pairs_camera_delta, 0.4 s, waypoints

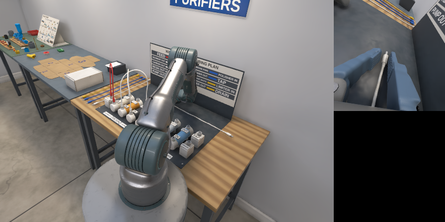R -11 -87 1356, -58 4 81, 66 -56 50, 21. Base. Camera 727, 4 -82 -57

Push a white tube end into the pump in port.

position x=+0 y=+6 z=+4 rotation rx=-0.1 ry=+0.3 rz=-0.4 grip=-19 | base forward=+0 left=+0 turn_left=+0.0
